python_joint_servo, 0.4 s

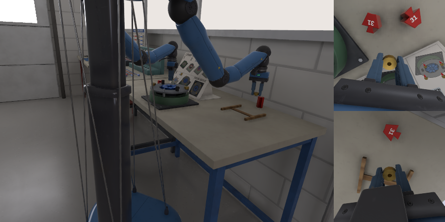R joints 35 33 84 0 -115 -28, 522 -524 103, 3 -2 -100, -12 -99 2, 28. L joints -15 44 63 0 -107 -63, 653 64 95, 0 0 -100, 98 21 0, 29. Torso joints 711. Base. Camera -769 -541 402, 86 38 -34, 42 -91 4
right.servo_j([0.610, 0.584, 1.464, -0.001, -2.009, -0.488])
right.gripper.move(0.028)
left.servo_j([-0.258, 0.772, 1.097, 0.001, -1.872, -1.097])
left.gripper.move(0.029)
torso.move(0.711)
base.move(0.000, 0.000, 0.000)

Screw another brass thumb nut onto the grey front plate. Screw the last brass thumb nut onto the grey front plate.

right.servo_j([0.611, 0.582, 1.464, 0.000, -2.005, -0.488])
right.gripper.move(0.018)
left.servo_j([-0.258, 0.766, 1.099, 0.001, -1.868, -1.097])
left.gripper.move(0.018)
torso.move(0.720)
